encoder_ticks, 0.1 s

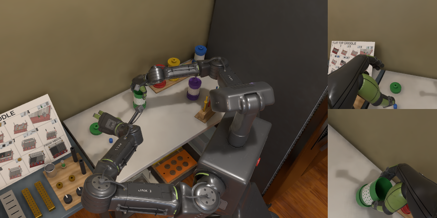R joints 74 52 -79 96 45 -73 66, 582 -290 943, 1 -2 -100, 95 -30 1, 51, tips 16 10 124, 25 76 125, 5 76 126, -10 43 56, -22 42 51. L joints 108 35 -112 121 27 -60 134, 534 18 1083, 38 -51 -77, -93 -22 -31, 81, tips 15 1 124, 24 -95 125, 6 -95 125, -10 -40 66, -22 -40 60. Torso joints 441. Base. Camera -28 694 2148, 28 -60 -75, -88 -48 5
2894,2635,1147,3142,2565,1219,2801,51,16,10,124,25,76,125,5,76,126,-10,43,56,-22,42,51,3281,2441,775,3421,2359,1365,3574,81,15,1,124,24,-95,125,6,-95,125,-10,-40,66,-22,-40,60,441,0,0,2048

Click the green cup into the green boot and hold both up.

2898,2637,1149,3144,2570,1215,2797,37,17,35,120,23,66,123,5,61,122,-10,44,55,-22,42,51,3281,2441,775,3423,2358,1364,3574,81,15,2,124,24,-95,125,7,-95,125,-10,-40,66,-22,-40,60,441,0,0,2048
